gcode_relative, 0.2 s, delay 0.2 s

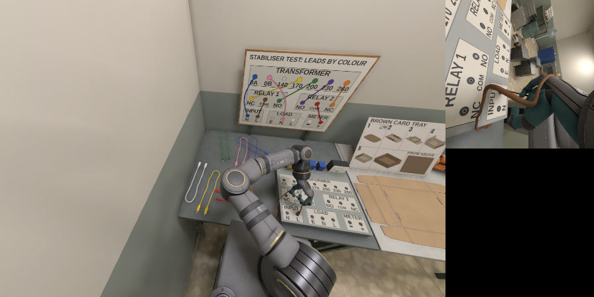R 330 -68 121, -32 26 -91, -62 -78 0, 14, tips 14 21 91, 14 58 91, 5 37 63. Base. Camera 14 179 762, 62 17 -77, 26 -97 0

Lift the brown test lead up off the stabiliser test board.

G91 G1 X0.2 Y8.5 Z-4.8 A-7.2 B-5.8 C-7.3 S13.2
